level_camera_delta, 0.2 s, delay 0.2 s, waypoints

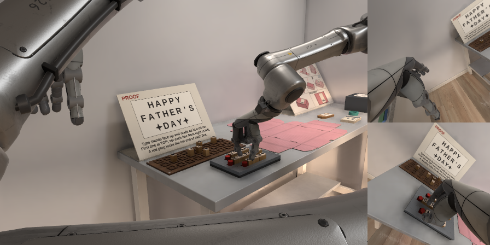R 166 307 791, 0 100 1, -61 0 80, 13, tips 15 31 134, 17 73 135, 7 48 75, -11 43 69. L -184 84 433, 0 100 0, 68 0 -73, 104, tips 9 10 133, 25 -112 135, 6 -113 135, -11 -113 131. Base. Camera 364, -1 25 97, 100 5 0

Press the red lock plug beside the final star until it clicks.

R541431517502500501515t498488500i500510500m500500503r500500502 L500500500500500500500 B500500500
